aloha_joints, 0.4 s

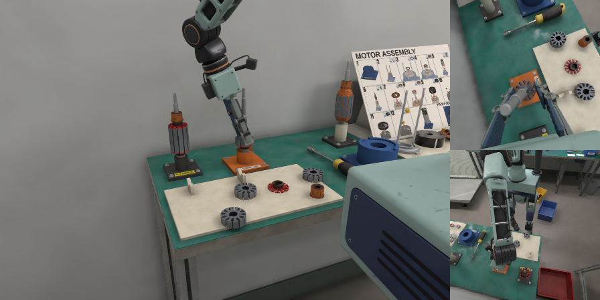R joints -10 64 13 62 -35 64 -55, 646 90 84, 1 -34 -94, -100 0 -1, 49. Torso joints 427. Base. Camera -102 312 362, 90 -21 -38, -24 -97 -4
[-0.178, 1.120, 0.226, 1.087, -0.604, 1.126, -0.969, 0.35, 0.427, 0.000, 0.000, 0.000]

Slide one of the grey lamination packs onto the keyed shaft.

[-0.178, 1.121, 0.225, 1.090, -0.605, 1.122, -0.966, 0.46, 0.427, 0.000, 0.000, 0.000]
